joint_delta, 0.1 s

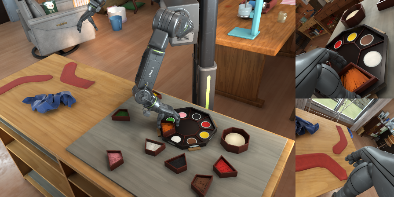R joints 123 26 -112 99 -98 67 -105, 566 -59 1135, 0 0 -100, 100 0 0, 81, tips 13 -10 103, 18 89 104, 3 90 105, -11 90 102, -24 88 86. L joints -32 125 -34 98 124 -63 171, 208 573 902, -2 4 -100, 100 5 -2, 67, tips 13 1 105, 20 -79 105, 6 -79 105, -8 -34 52, -18 -33 48. Torso joints 741. Base. Camera 312 1418 1681, -3 -80 -59, -99 10 -9

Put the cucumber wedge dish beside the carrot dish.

R500500500500500500500500 L532519478512510490490501t500500500i500500500m500501500r500500501l500500501 B500500500
